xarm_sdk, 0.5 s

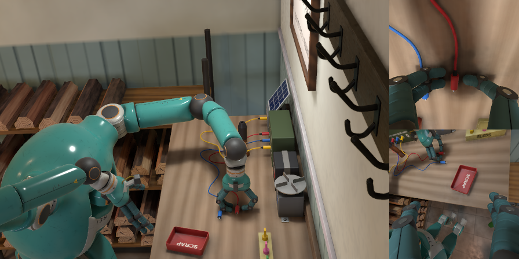R 360 -122 173, 36 46 -81, 47 -84 -26, 126, tips 0 -75 146, 12 74 147, -12 74 147. L 563 128 -1, 1 -7 -100, 97 23 -1, 28, tips 0 23 129, 12 -22 129, -12 -22 131. Base. Camera 975 -1133 1141, -33 78 -52, 93 35 -8
right.set_servo_cartesian([360.4, -121.7, 173.4, -162.0, -31.3, 19.6])
right.set_gripper_position(850)
right.move_thumb(0.0, -74.9, 145.6)
right.move_index(11.5, 73.6, 146.7)
right.move_middle(-11.5, 73.6, 146.7)
left.set_servo_cartesian([563.3, 127.6, -1.0, -179.6, 4.0, 103.4])
left.set_gripper_position(190)
left.move_thumb(0.0, 23.3, 128.9)
left.move_index(11.5, -21.8, 129.4)
left.move_middle(-11.5, -22.1, 130.6)
base.move(0.0, 0.0, 0.0)

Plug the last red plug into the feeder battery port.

right.set_servo_cartesian([360.9, -121.6, 173.3, -162.1, -31.2, 19.6])
left.set_servo_cartesian([563.3, 127.6, -2.9, -179.5, 4.0, 103.4])
left.set_gripper_position(100)
left.move_thumb(0.0, 18.3, 128.9)
left.move_index(11.5, -14.7, 130.5)
left.move_middle(-11.5, -13.0, 130.6)
base.move(0.3, 0.1, 0.0)
